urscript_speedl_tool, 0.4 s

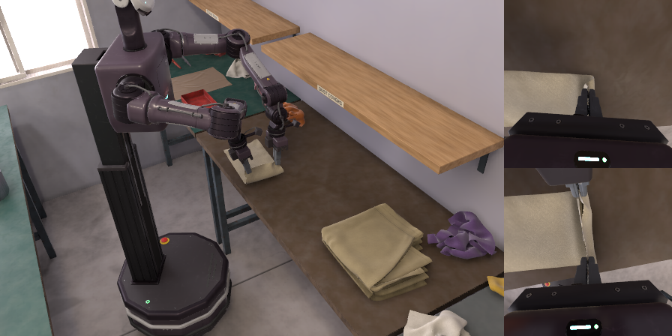R -91 1115 1499, 20 98 1, 37 -7 -93, 2. L 26 1118 1549, -2 100 -9, 37 -7 -93, 2. Base. Camera 1176, -4 59 80, 100 7 0

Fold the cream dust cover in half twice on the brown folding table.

speedl(in_tool([-0.001, 0.006, 0.001, 0.01, 0.00, 0.00]), a=5) # right
rq_move(243) # right
speedl(in_tool([-0.001, 0.006, 0.001, 0.01, 0.00, 0.00]), a=5) # left
rq_move(243) # left
set_base([-0.010, 0.022, 0.002])
